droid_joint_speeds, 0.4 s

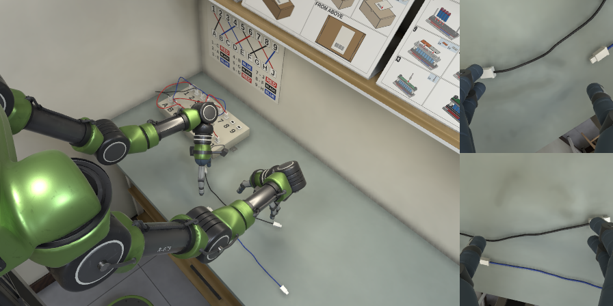R joints -4 34 47 47 -90 77, 630 -78 65, -3 13 -99, 23 -96 -14, 122, tips 0 -70 146, 12 69 147, -12 69 146. L joints -2 30 51 37 -113 53, 566 126 55, -10 -10 -99, -69 -70 14, 122, tips 0 70 145, 12 -69 147, -12 -69 147. Torso joints 719. Base. Camera 53 -606 1218, 43 49 -76, 75 -66 0

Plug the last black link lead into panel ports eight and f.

[0.00, 0.00, 0.00, 0.00, 0.00, 0.00, 0.03, 0.000, 0.000, 0.000, 0.000, 0.000, 0.000, 0.000, 0.000, 0.000, 0.00, -0.14, 0.13, 0.23, 0.36, 0.43, 0.03, 0.000, 0.000, 0.000, 0.000, 0.000, 0.000, 0.000, 0.000, 0.000, 0.000, 0.000, 0.000, 0.000]
